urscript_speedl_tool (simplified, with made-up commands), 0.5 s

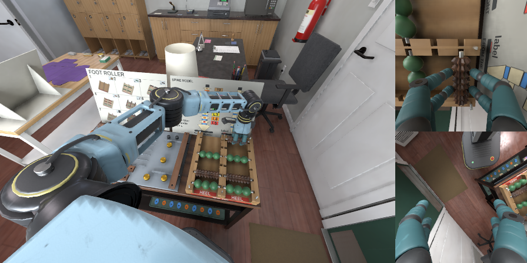R 395 288 -23, 0 100 0, -74 0 67, 112, tips 19 -66 131, 19 66 131, -19 66 131, -19 -66 131. L 192 537 420, 0 100 0, 17 0 99, 28, tips 19 22 131, 19 -22 131, -19 -22 131, -19 22 131. Base. Head 33 49. Camera 602, 0 75 66, 100 0 0

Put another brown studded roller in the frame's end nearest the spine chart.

right: speedl(in_tool([0.000, 0.000, 0.000, 0.00, 0.00, 0.00]), a=5)
right: rq_move(0)
right: set_thumb([0.000, 0.000, 0.000])
right: set_index([0.000, 0.000, 0.000])
right: set_middle([0.000, 0.000, 0.000])
right: set_ring([0.000, 0.000, 0.000])
left: speedl(in_tool([0.000, 0.000, 0.020, 0.00, 0.00, 0.00]), a=5)
left: rq_move(225)
left: set_thumb([0.000, 0.000, 0.000])
left: set_index([0.000, 0.000, 0.000])
left: set_middle([0.000, 0.000, 0.000])
left: set_ring([0.000, 0.000, 0.000])
set_base([0.000, 0.000, 0.000])
set_head([0.00, 0.00])
